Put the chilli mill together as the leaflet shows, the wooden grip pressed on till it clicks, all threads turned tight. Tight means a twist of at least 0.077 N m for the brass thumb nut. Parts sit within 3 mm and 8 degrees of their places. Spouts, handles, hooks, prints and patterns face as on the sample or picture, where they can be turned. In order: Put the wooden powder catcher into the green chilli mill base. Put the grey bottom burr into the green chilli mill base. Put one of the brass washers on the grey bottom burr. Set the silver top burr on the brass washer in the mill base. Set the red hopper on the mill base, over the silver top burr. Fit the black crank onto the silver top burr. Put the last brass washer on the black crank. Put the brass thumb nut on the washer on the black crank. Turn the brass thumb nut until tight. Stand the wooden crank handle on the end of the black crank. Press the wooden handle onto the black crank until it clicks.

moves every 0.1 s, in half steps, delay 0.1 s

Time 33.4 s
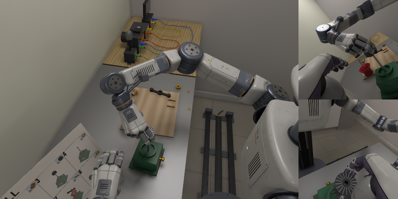C546 R499659362532594511536499407043t515517624i524575625m506574625r490542556l478542551e538619421 L476656323504582557495557418096t515512623i521394624m504394625r487393622l472396602e523666225

R500570500e495532507
R500566500e495530505
R500558500e497530505
R500542498t501522496m501489497r500501500e496522501
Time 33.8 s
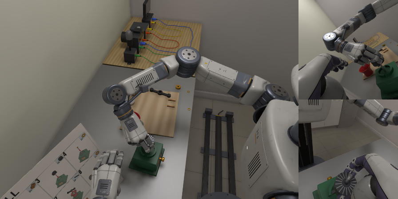C546 R499672362532594512536499407043t515517624i524575625m506574625r490542556l478542551e537625423 L476656323504582557495557418096t515512623i521394624m504394625r487393622l472396602e523666225

R502530500e498512500
R502522498
R500520500
R500514500
